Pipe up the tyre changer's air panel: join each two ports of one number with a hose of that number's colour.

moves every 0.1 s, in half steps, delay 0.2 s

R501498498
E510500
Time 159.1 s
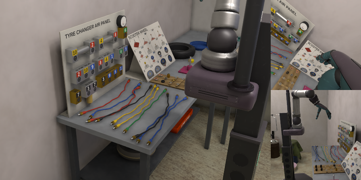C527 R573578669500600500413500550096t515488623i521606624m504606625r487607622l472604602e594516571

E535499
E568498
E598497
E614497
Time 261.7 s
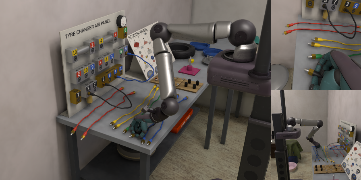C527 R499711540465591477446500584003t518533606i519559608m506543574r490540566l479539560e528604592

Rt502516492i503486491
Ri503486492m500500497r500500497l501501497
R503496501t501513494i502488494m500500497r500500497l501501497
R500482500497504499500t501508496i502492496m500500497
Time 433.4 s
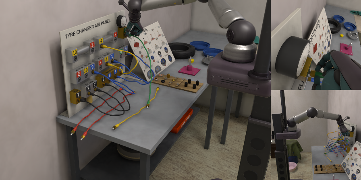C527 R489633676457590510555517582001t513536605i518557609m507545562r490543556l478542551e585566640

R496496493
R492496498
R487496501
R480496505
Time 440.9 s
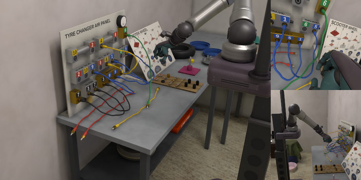C527 R531657636478597491448496585011t517528606i517566608m507543574r490540566l479540559e629558638

R508568426508454493500e487560526
R500568428509454495500
R490568434509454495500
R479570440509454495500
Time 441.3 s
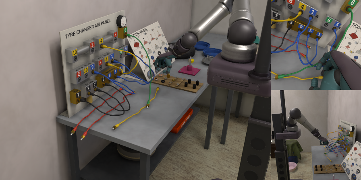C527 R534669624485598491426495567011t517528606i517566608m507543574r490540566l479540559e629567642

R465568451507454496500
R455568462505454497500e428546516
R444572470504456495500e417544513
R440576477503458494500e408538509
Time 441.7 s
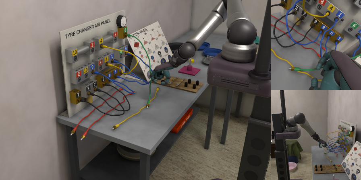C527 R530681614490599492410494543011t517528606i517566608m507543574r490540566l479540559e621577647

R447574484500466493500e412532504
R463566492498474492500e428526500
R479546496499486494500
R492522498
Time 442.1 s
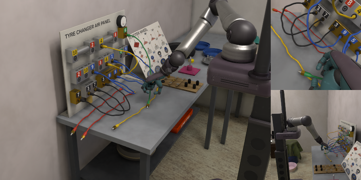C527 R520695611496600492402498521011t517528606i517566608m507543574r490540566l479540559e606584648

R499506498
R502500499
hold
hold
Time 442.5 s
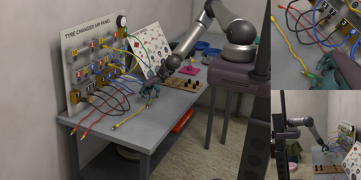C527 R518699610499600491401500516011t517528606i517566608m507543574r490540566l479540559e600586648

hold
hold
R500500500
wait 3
R501504497504502500500
R500514496509506499500
R499528494512508497500
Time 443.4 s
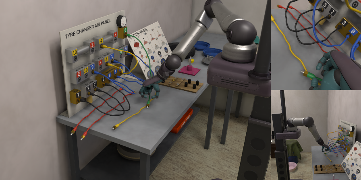C527 R518699611499600492401500517011t517528606i517566608m507543574r490540566l479540559e600587648

R497540495514508496500
R497542495512506497500
R498536497
R501522497504502500500
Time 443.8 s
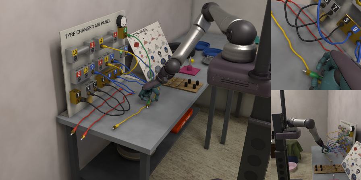C527 R518704610500600499402500521011t517528606i517566608m507543574r490540566l479540559e597592648

hold
hold
hold
hold
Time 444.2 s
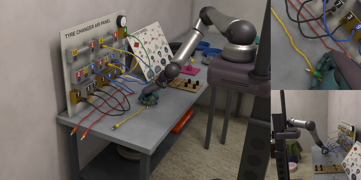C527 R518708610500600501402500522011t517528606i517566608m507543574r490540566l479540559e595597648

Rt501505500i501495500
hold
Ri500495500
Rt500502500i500495500
Ri501495500
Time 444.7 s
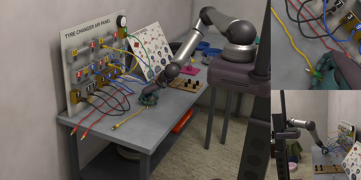C527 R518708610500600501402500522006t518532607i518562608m507543574r490540566l479540559e595597648

Rt500499500i500499500
Rt501503497i501496497m500500499r500500499l500500499
Rt501510494i502491494m500500497r500500497l500500497
Rt502514492i503487492
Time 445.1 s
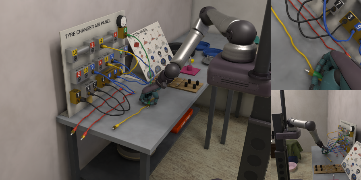C527 R518708610500600501402500522004t518532607i519559608m507543574r490540566l479540559e595597648

Rt501514493i502486492m500500497r500500497
Rm500500497r500500497l501501498
Rm500500497l501501498
Ri501486492m500500497r500500497l500501498
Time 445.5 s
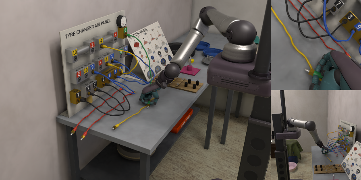C527 R518708610500600501402500522001t518534605i519557607m507543571r490540563l479540556e595597648

Rt502514492m500500497r500500497l500500498
hold
Rm500500497r500501497l500500498
hold
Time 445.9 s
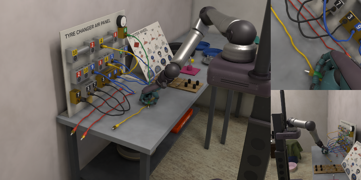C527 R518708610500600501402500522001t517535606i519557607m507543567r490540560l479541554e595597648

R502496499500502500500
R503482498500504500500t502514493m500501499r499501499l500501499
R507462496500508500500e504474500
R518436492499518498500e514456501
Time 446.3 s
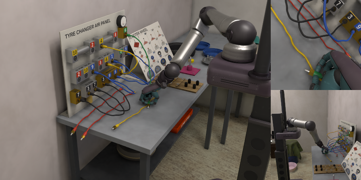C527 R518708610500600501402500522000t517535606i519557607m507543564r490541557l478541552e595597648

R531420486497526499500m500501499r500502499e523448500
R543416487494534501500e540450502
R548420491492540502500e549464501
R543430503490544503500e548470500
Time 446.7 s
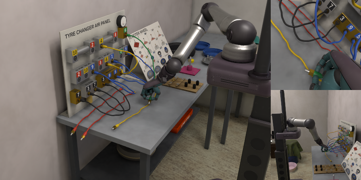C527 R520699609501600500405501531001t517535606i519557607m507545563r490542556l478542551e597591648

R533438513490544503500e543472498
R520444527489544502500e537466497
R511446535489542502500
R502450543490542503500t501514492i503486491
